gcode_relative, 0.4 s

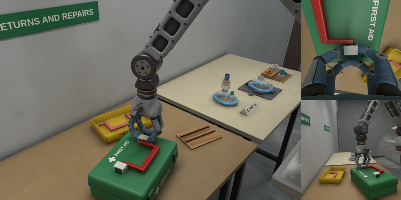R 730 266 101, 0 3 -100, 94 33 1, 24, tips 18 -20 145, 18 20 143, -18 4 140, -18 -5 141. Camera 235 759 627, 61 -63 -49, -72 -70 0

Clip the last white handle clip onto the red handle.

G91 G1 X2.3 Y0.8 Z19.1 A0.0 B0.0 C0.0 S9.6
M100 (index) -0.5 1.3 2.8
